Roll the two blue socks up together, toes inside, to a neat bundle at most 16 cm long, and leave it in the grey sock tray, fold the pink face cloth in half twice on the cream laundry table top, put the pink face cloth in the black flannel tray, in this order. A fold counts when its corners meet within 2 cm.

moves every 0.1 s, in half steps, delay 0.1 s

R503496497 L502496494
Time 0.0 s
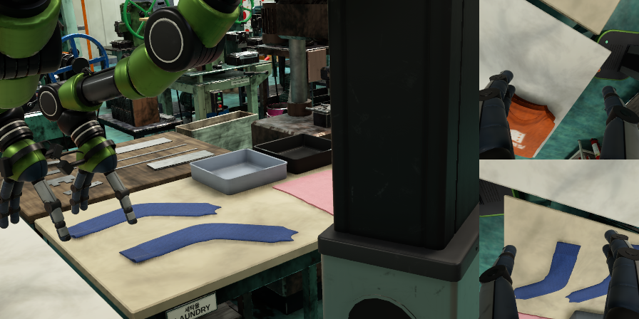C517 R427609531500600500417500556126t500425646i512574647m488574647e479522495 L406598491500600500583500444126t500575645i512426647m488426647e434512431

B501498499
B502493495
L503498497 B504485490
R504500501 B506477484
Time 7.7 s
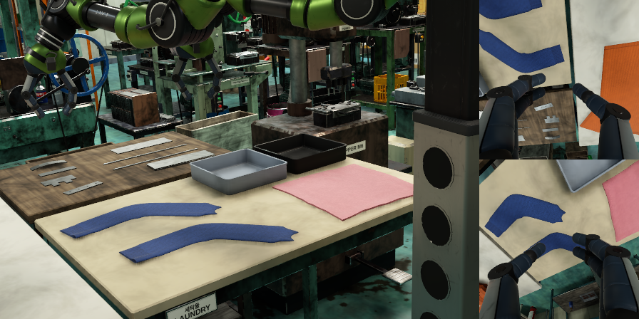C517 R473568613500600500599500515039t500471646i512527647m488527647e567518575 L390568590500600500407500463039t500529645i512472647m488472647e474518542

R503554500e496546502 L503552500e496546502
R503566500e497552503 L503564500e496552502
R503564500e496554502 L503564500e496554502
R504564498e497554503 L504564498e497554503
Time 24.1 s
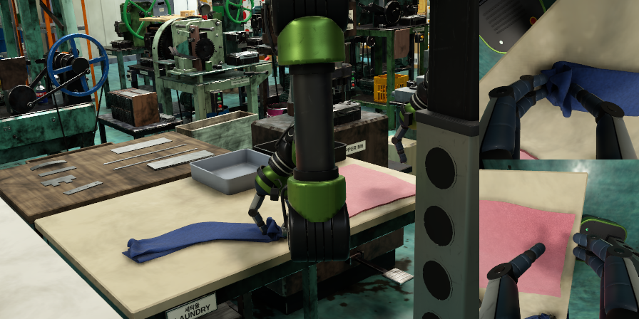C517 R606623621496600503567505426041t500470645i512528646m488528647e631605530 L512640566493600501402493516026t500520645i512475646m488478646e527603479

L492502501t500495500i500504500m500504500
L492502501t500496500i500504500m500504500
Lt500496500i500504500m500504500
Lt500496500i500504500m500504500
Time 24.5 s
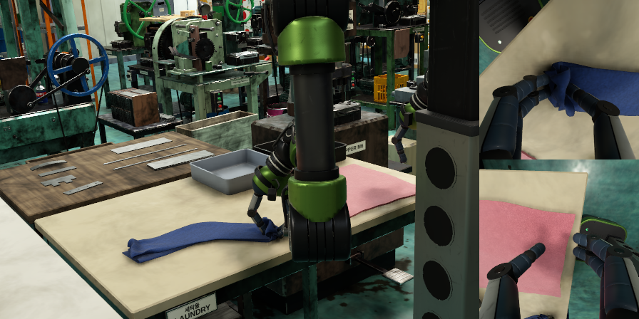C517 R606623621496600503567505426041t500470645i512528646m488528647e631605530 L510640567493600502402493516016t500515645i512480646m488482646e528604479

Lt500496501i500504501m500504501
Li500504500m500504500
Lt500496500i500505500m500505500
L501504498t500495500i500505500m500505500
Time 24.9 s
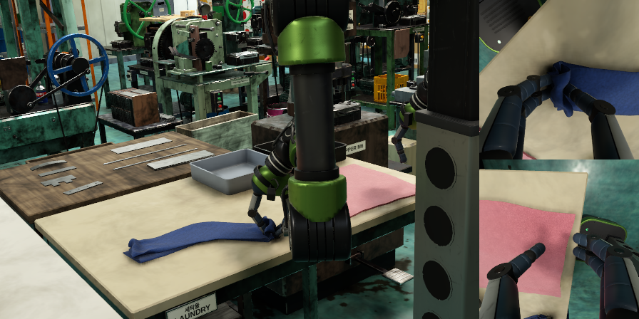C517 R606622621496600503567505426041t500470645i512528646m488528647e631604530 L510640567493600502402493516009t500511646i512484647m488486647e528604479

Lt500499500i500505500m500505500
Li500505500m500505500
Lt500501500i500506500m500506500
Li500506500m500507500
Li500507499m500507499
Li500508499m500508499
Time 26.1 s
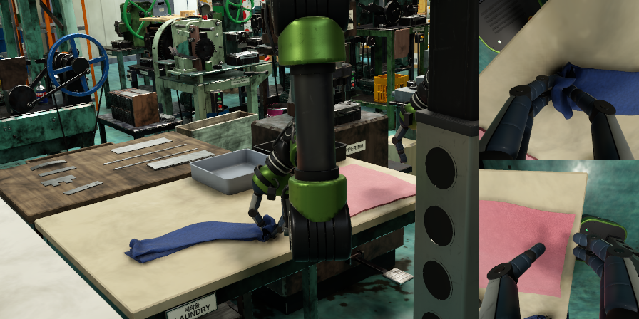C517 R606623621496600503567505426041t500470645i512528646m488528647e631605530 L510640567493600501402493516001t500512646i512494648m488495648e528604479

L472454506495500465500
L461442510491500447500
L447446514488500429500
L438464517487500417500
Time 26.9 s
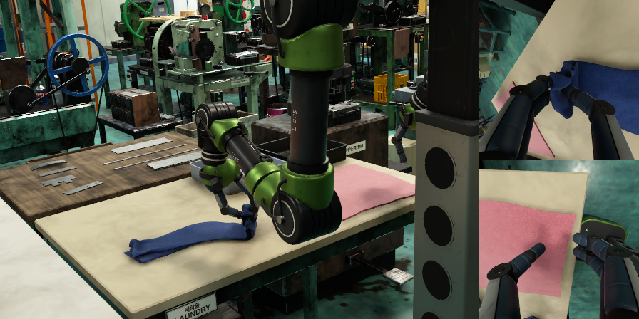C517 R606623622496600503567505426041t500470645i512528646m488528647e631605530 L498632571557582491419558513000t500510645i512494648m488495648e525605503

L480528502497500472500
hold
hold
hold
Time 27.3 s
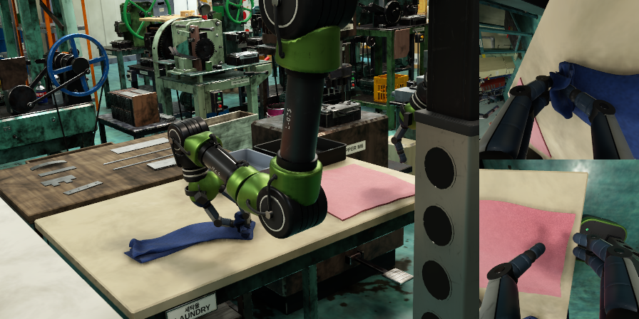C517 R606622621496600503567505426041t500470645i512528646m488528647e631604530 L494636572570571489430571512000t500510645i512494648m488495648e519604509

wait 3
L489488504500500510500t500480489i500517490m500518490
L477474507502500522500t500498497i500498497m500498497
L474460510506500541500t500520501i500482499m500479499
L482450506509500556500t500526502i500476500m500474500
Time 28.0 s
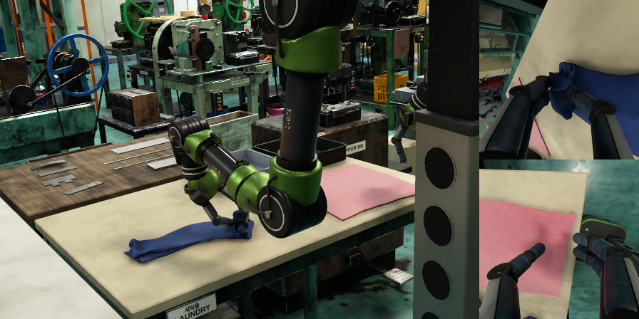C517 R606623622496600503567505426041t500470645i512528646m488528647e631604530 L493635572567574489427568512000t500510644i512493647m488494648e519604510

L507442498511500573500t500530501i500474500m500473500
L532440490513500585500t500516500i500481500m500481499
L556448481514500591500t500506499m500490499
L570460477515500589500i500496500
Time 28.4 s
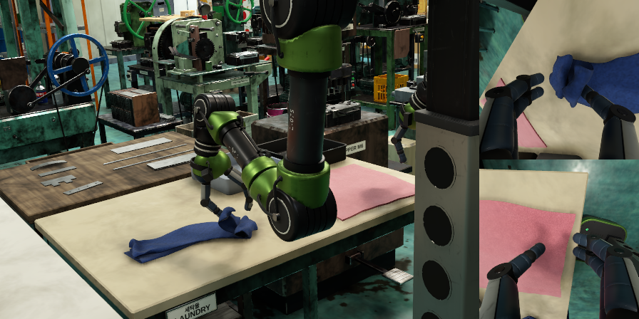C517 R606623622496600503567505426041t500470645i512528646m488528647e631604530 L491628573536593494408537515054t500538645i512467647m488467647e525605504

L568474476514500578500t500499500m500499500
L559486478512500561500
L538494485509502540500
hold
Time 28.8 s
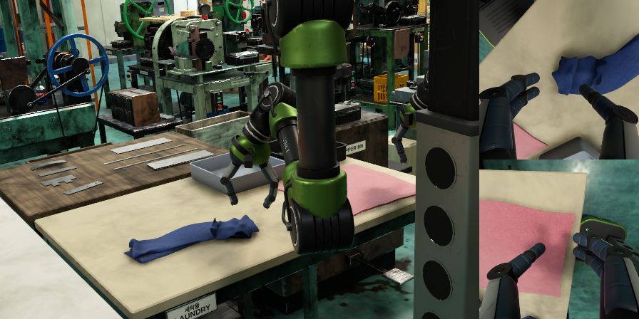C517 R606622621496600503567505426041t500470645i512528646m488528647e631605530 L501623570492600501402491516058t500538645i512463647m488463646e529605488

L507500498
hold
hold
L501500498
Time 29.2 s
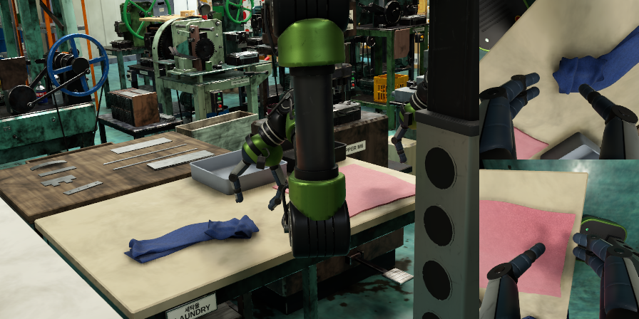C517 R606623622496600503567505426041t500470645i512528646m488528647e631605530 L503622569482598503403482516058t500538645i512463647m488463646e528604485

hold
hold
L503500497
hold
L503500497
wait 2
L499506504501490511500
L496514512503482525500
L494524523503470544500
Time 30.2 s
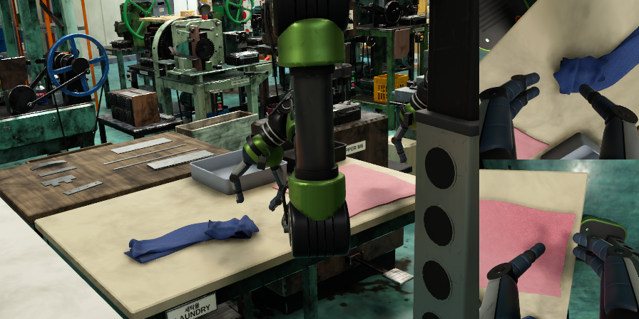C517 R606623622496600503567505426041t500470645i512528646m488528647e631605530 L503623569482598503403481515058t500538645i512463647m488463646e528604485

L492532529502464558500
L489546532501464560500
L487556528499470553500
L488556518498480534500
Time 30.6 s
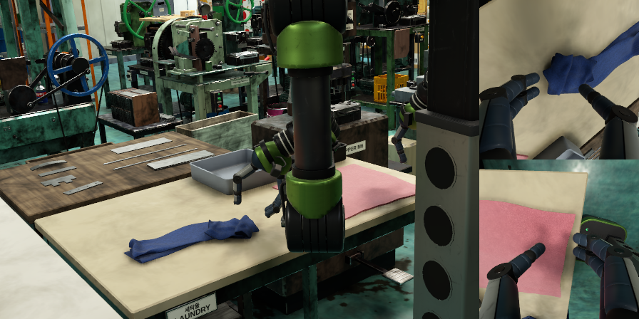C517 R606623622496600503567505426041t500470645i512528646m488528647e631605530 L501628573456590499410456498058t500538645i512463647m488463646e528605491

L489548507
L493530499501496506500
hold
hold
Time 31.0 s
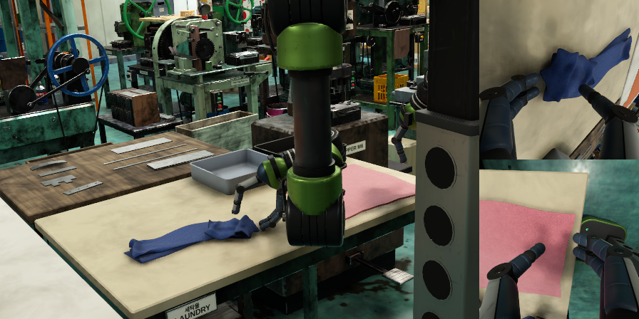C517 R606623622496600503567505426041t500470645i512528646m488528647e631604530 L499636575443582493419443491058t500538645i512463647m488463646e529605496

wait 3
Li500499500
hold
hold
Lt500495500i500505500m500505500
L500502500
L500504500t500495500i500505500m500505500
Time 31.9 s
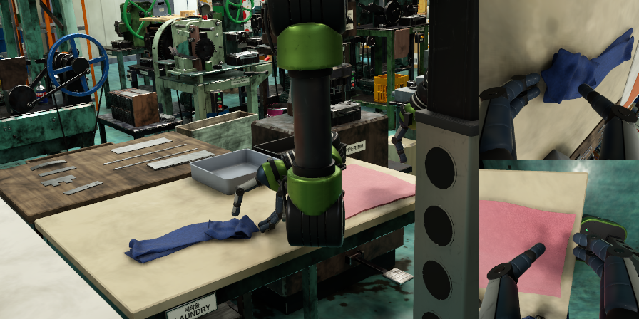C517 R606623622496600503567505426041t500470645i512528646m488528647e631605530 L499636575443582494418443491054t500536645i512465647m488465646e528605496

L501504498t500495500i500505500m500505500
L501504498t500495500i500505500m500505500
L501504498t500495500i500505500m500505500
L500504497t500495500i500505500m500505500
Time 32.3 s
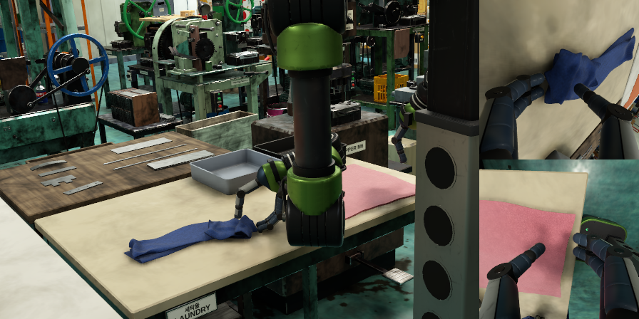C517 R606623622496600503567505426041t500470645i512528646m488528647e631605530 L499637576443582494419443491042t500530645i512471647m488471646e529605496

L501504498t500495500i500505500m500505500
L501504498t500495500i500505500m500505500
L501504498t500495500i500505500m500505500
L501504498t500496500i500505500m500505500
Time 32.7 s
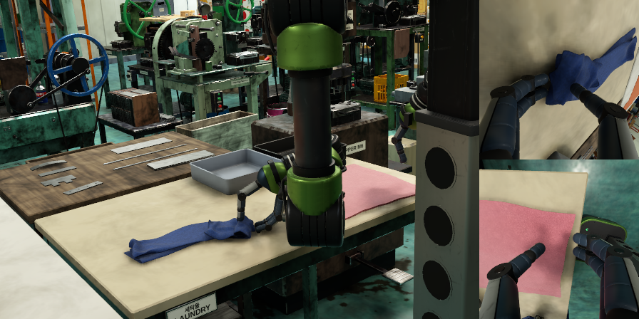C517 R606623622496600503567505426041t500470645i512528646m488528647e631605530 L499638576443582494419443491031t500525645i512477647m488476646e529605496

L501504498t500496500i500505500m500505500
L501506498t500496500i500505500m500505500
Lt500496500i500505500m500505500
L500504497t500496500i500505500m500505500
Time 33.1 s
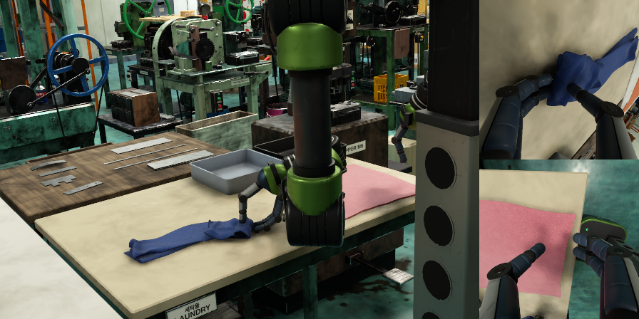C517 R606623622496600503567505426041t500470645i512528646m488528647e631605530 L499639576443582494418443491020t500520645i512482647m488482646e529605496

L500504497t500496500i500505500m500505500
L500506497t500496500i500505500m500505500
L500502497t500496500i500505500m500505500
L496490499501496493500t500495500i500505500m500505500
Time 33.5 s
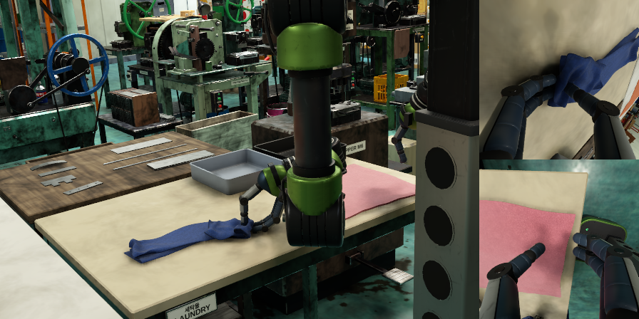C517 R606623622496600503567505426041t500470645i512528646m488528647e631605530 L499640575443582494418443491010t500515645i512488647m488488646e528605496

L489472501504494483500t500495500i500505500m500505500
L476454501506488467500t500495500i500505500m500505500
L465444502509484451500t500495500i500506500m500505500
L455440502515480437500t500495500i500506500m500505500
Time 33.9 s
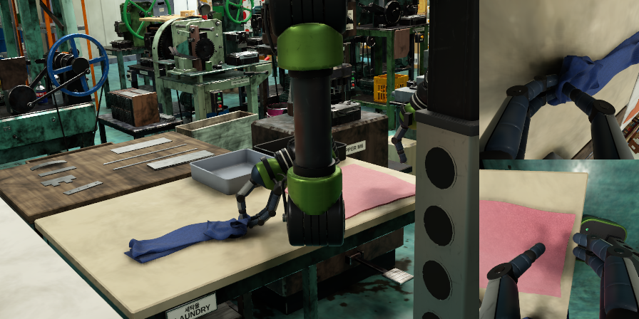C517 R606623622496600503567505426041t500470645i512528646m488528647e631605530 L497636576453588493413453486001t500511646i512492647m488492647e529605497

L446444503519480428500t500494499i500507499m500506499
L443454503526482423500t500497499i500505498m500505499
L442464502529482423500t500488494i500512494m500510495
L442478502533482424500t500479488i500519490m500518491
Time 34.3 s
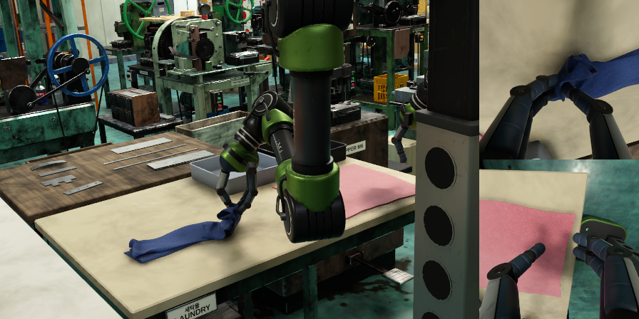C517 R606623622496600503567505426041t500470645i512528646m488528647e631605530 L490628577492600500404492473000t500510647i512493648m488493648e528605502

L442488502536480426500t500472483i500524487m500523487
L443502500542472426500t500473485m500522488
L444514499542464426500
L446526500538464428500
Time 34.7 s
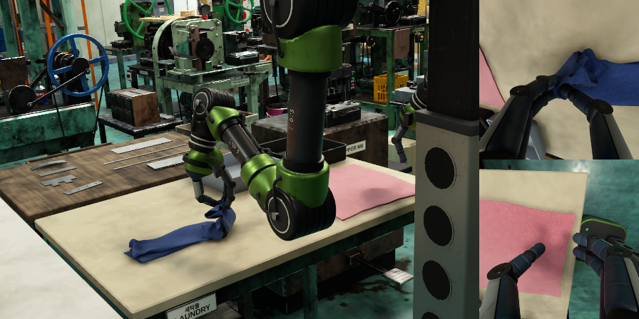C517 R606623622496600503567505426041t500470645i512528646m488528647e631604530 L482627578532592521415538464000t500508645i512494648m488494647e523605507

L452536500533470434500t500475486
L460540501524478445500
L472540500518486458500
L483528499510492475500
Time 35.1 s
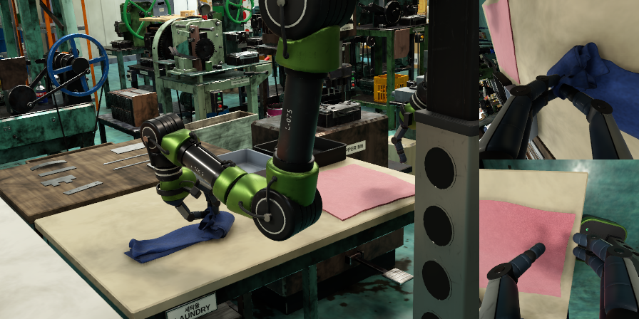C517 R606622621496600503567505426041t500470645i512528646m488528647e631604530 L475632579557570542441571462000t500507645i512494648m488494647e517604507

hold
hold
hold
hold
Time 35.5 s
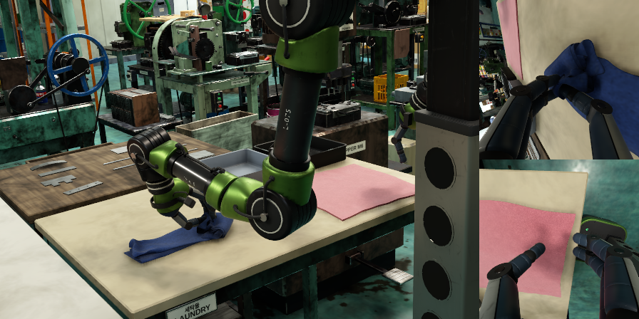C517 R606622621496600503567505426041t500470645i512528646m488528647e631604530 L473635579561564546448577463000t500507645i512494648m488494647e515604508

L489488491497506510500t500476486i500523488m500521489
L480474484494510523500t500488493i500511493m500509494
L478456482485512541500t500513500i500487499m500486500
L487446487475512557500t500527501i500471499m500470500
L510442503465510575500t500529502i500470500m500469500
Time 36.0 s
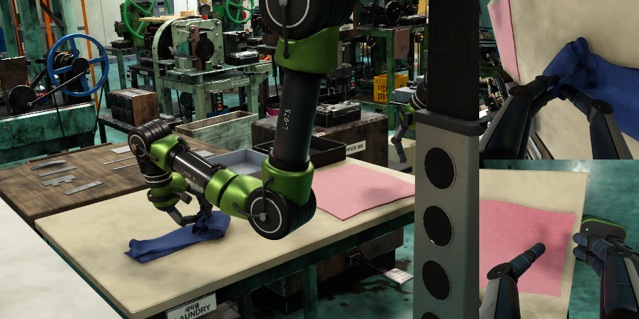C517 R606623622496600503567505426041t500470645i512528646m488528647e631604530 L470632577556572541439570462000t500508644i512492647m488493646e514603508

L532444518458510587500t500524501i500476500m500477500
L552452534454512592500t500512500i500489499
L563462543456514590500t500505499
L563476543461512577500m500499500
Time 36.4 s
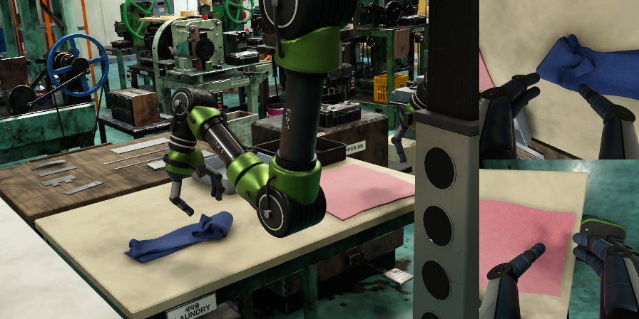C517 R606622621496600503567505426041t500470645i512528646m488528647e631604530 L473624578520596521414528457058t500538646i512463647m488463647e520604510

L555486537470510563500
L537494525480506541500
hold
hold
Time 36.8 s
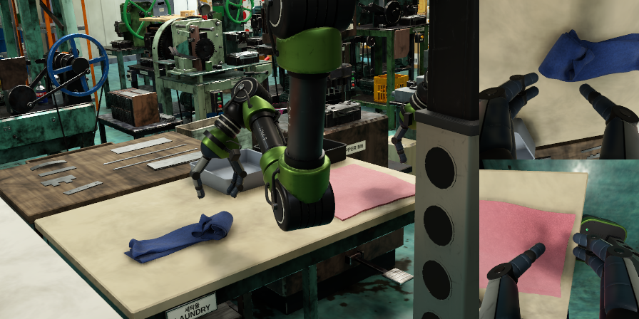C517 R606623622496600503567505426041t500470645i512528646m488528647e631604530 L481621584483599502409485461060t500539645i512462646m488462647e525604513

hold
hold
hold
L505506491495510509500
L510514485488520521500
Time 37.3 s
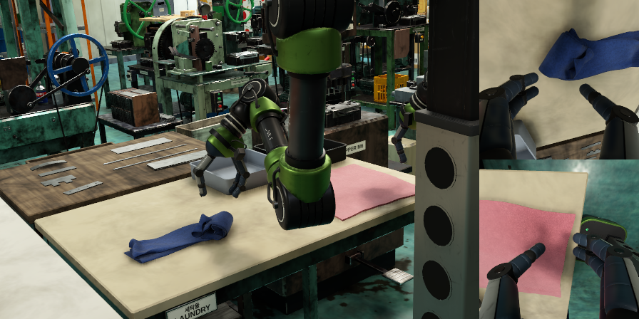C517 R606623622496600503567505426041t500470645i512528646m488528647e631604530 L481621585480598500410482461060t500539645i512462646m488462647e525604514

L519526474481534539500
L522536466477542551500
L520550465479544555500
L514560467484540549500
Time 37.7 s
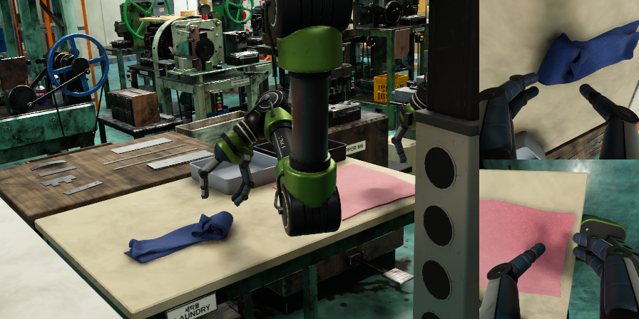C517 R606623622496600503567505426041t500470645i512528646m488528647e631604530 L483625582464593496410464477060t500539645i512462646m488462647e528605506

L505562478491528534500
L498554486
L497534495
hold
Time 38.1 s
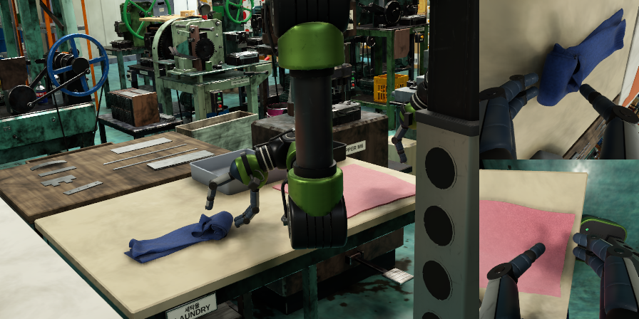C517 R606622621496600503567505426041t500470645i512528646m488528647e631605530 L484634578443582498418443496060t500539645i512462646m488462647e529605494

L500504500500500500500
hold
L500500497
hold
Lt500495500i500505500m500505499
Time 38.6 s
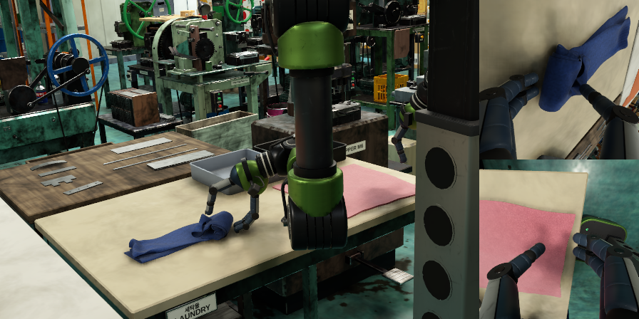C517 R606623622496600503567505426041t500470645i512528646m488528647e631604530 L484636578443582498418443497060t500539645i512462646m488462647e529605493

L501502498
L501504498i500505500m500505500
L501504498t500495500i500505500m500505500
L501504498t500495500i500505500m500504500
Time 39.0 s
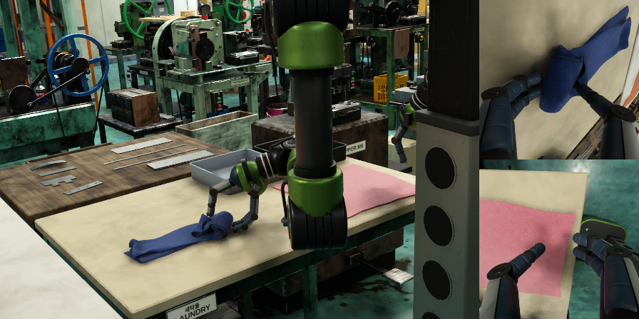C517 R606623622496600503567505426041t500470645i512528646m488528647e631605530 L484636578443582498418443497051t500535645i512466646m488467646e529605493

L501504498i500505500m500505500
L501504498t500496500i500505500m500505500
L501504498t500496500i500505500
L501504498t500496500i500505500m500504500
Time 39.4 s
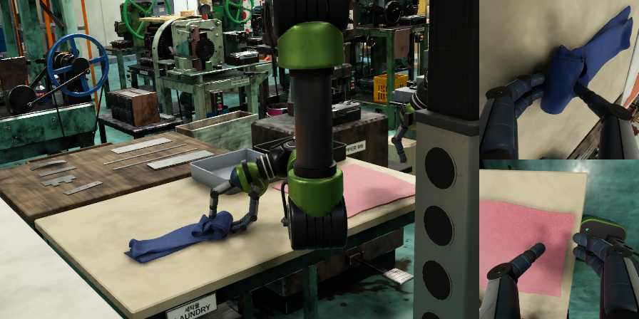C517 R606623622496600503567505426041t500470645i512528646m488528647e631605530 L484637578443582498418443497040t500530645i512472647m488472646e529605493

L501504498t500496500i500505500m500504500
L501504498t500496500i500505500m500504500
L501504498t500496500i500505500m500504500
L501504498t500496500i500505500m500504500
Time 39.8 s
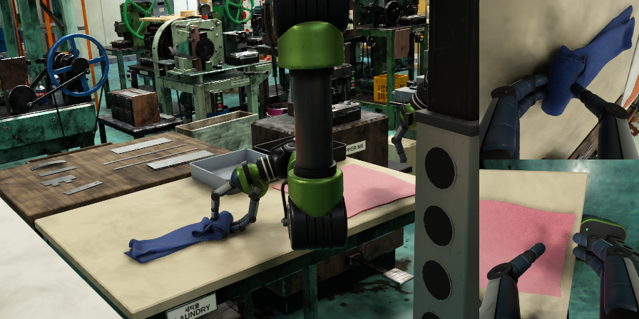C517 R606623622496600503567505426041t500470645i512528646m488528647e631605530 L484638578443582498418443497031t500525645i512477646m488477646e529605493

L501504498t500496500i500505500m500504500
L501506498t500496500i500505500m500504500
Lt500496500i500505500m500504500
L501506498t500496500i500505500m500504500
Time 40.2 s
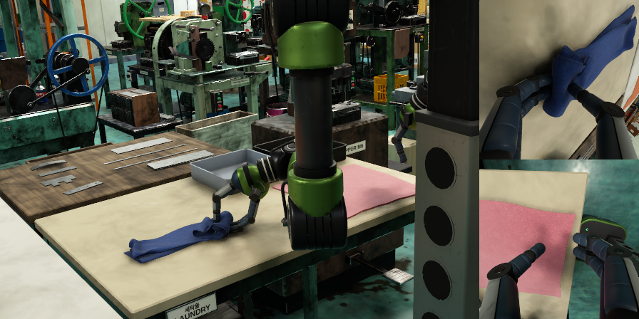C517 R606623622496600503567505426041t500470645i512528646m488528647e631604530 L484639578443582498418443497021t500521645i512483647m488482646e529605493

Lt500496500i500505500m500504500
L497496497501498496500t500496500i500505500m500504501
L491480495500496490500t500495500i500505500m500503501
L482460493502490476500t500495500i500505500m500504501
